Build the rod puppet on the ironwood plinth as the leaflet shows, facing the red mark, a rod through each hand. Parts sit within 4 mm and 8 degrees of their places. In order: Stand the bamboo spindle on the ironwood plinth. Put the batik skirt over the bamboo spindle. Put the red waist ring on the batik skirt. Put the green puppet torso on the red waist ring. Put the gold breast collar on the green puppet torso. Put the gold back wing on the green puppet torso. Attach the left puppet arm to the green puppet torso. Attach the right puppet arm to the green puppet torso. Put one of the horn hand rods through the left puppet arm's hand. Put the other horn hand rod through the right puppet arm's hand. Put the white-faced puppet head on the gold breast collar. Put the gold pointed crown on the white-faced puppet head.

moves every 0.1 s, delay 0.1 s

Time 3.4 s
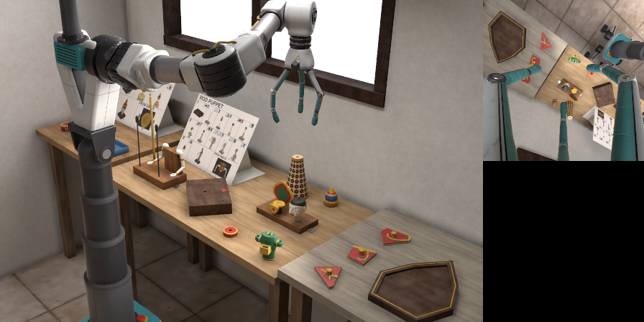C525 R541650648500600500426500568105t500443700i551529700m449529700e488595575

Rt500512500i490494500m510494500
Rt500512500i490494500m510494500
Rt500512500i490494500m510494500
Rt500512500i489494500m511494500
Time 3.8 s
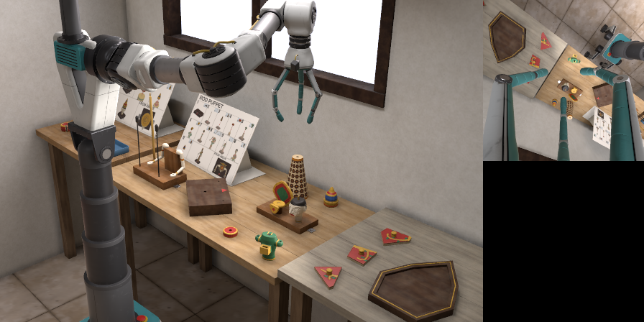C525 R541650648500600500426500568071t500460700i537521700m463521700e488595575

Rt500512500i489494500m511494500
Rt500513500i489494500m511494500
Rt500506500i489494500m511494500 B501501502
Rt500506500i495497500m505497500 B509506511
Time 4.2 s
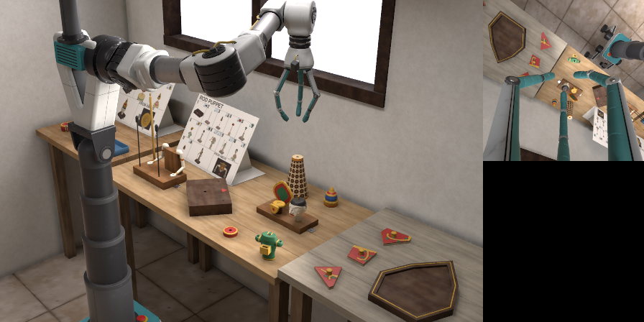C525 R541650648500600500426500568043t500474700i525515700m475515700e488595575

Ri495497500m505497500 B522515526
Rt500506498i495497498m505497498 B534523540
Rt500511497i487492496m513492496 B540529548
Rt500499500i500499500m500499500 B541529549
